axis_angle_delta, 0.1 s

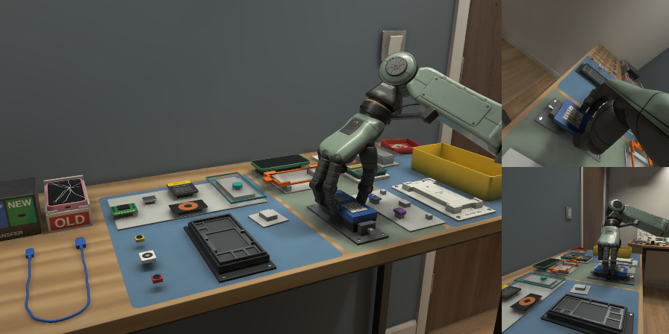R 125 413 49, 0 0 -100, -77 64 0, 50, tips 20 21 148, 31 90 150, 8 90 150, -14 52 68. Base. Camera -693 214 408, 85 42 -33, 44 -90 -1

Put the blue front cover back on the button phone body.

position: 0.1 0.0 0.2; gripper: 5.0; thumb: 0.0 0.0 0.0; index: 0.0 0.1 0.0; middle: 0.0 0.1 0.0; ring: 0.0 -0.1 0.0
base: 0.0 0.0 0.0
